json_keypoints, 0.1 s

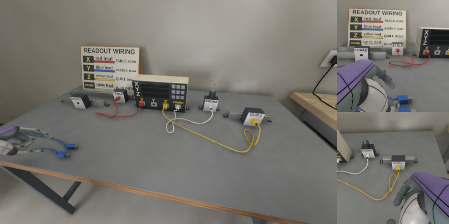R 439 -281 253, -25 56 -79, 88 -21 -43, 15, tips 17 26 107, 17 68 108, 6 44 75, -10 40 66. L 369 463 66, 28 -55 -79, -95 -26 -16, 3, tips 16 -45 122, 21 -87 126, 5 -40 64, -10 -38 58. Base. Camera 205 16 382, 80 15 -58, 19 -98 0
{"right": {"points": [469.1, -347.7, 347.9, 423.2, -277.2, 260.5, 454.4, -284.6, 245.3], "thumb": [17.2, 25.6, 106.7], "index": [17.3, 68.3, 108.0], "middle": [5.9, 43.9, 74.6], "ring": [-10.0, 40.2, 65.9]}, "left": {"points": [336.0, 529.0, 160.7, 357.9, 460.3, 64.0, 380.3, 466.3, 67.7], "thumb": [16.0, -45.2, 121.9], "index": [20.9, -86.8, 125.6], "middle": [5.2, -40.5, 64.2], "ring": [-10.0, -37.8, 58.2]}, "base": [0.0, 0.0, 0.000]}

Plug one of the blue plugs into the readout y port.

{"right": {"points": [469.1, -347.5, 348.0, 423.2, -277.0, 260.6, 454.4, -284.4, 245.4], "thumb": [17.1, 24.9, 106.7], "index": [16.9, 68.8, 107.7], "middle": [5.8, 44.1, 74.9], "ring": [-10.0, 40.2, 66.0]}, "left": {"points": [336.1, 511.9, 140.5, 358.4, 443.1, 44.1, 380.2, 449.0, 47.7], "thumb": [16.3, -46.1, 121.9], "middle": [5.3, -40.3, 64.4], "ring": [-10.0, -37.8, 58.1]}}
